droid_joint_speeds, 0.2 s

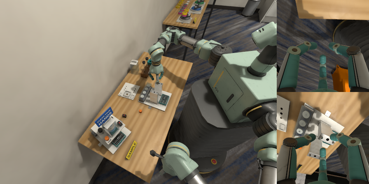R joints 85 61 -79 124 -125 119 53, 387 -285 174, -6 4 -100, -85 52 7, 42, tips 0 -29 146, 25 14 147, -25 15 146. L joints 90 57 -92 120 -125 107 -61, 419 273 141, 0 0 -100, 0 -100 0, 34, tips 0 25 147, 22 -12 147, -22 -13 147. Torso joints 306. Base. Camera 527 361 884, 0 -61 -79, -99 9 -7

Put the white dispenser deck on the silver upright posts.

[0.00, 0.00, 0.01, 0.01, 0.00, 0.01, 0.00, 0.70, 0.000, 0.000, 0.000, 0.000, 0.000, 0.000, 0.000, 0.000, 0.000, 0.00, 0.00, 0.00, 0.00, 0.00, 0.00, 0.00, 0.76, 0.000, 0.000, 0.000, 0.000, 0.000, 0.000, 0.000, 0.000, 0.000, 0.000, 0.000, 0.000, 0.00]
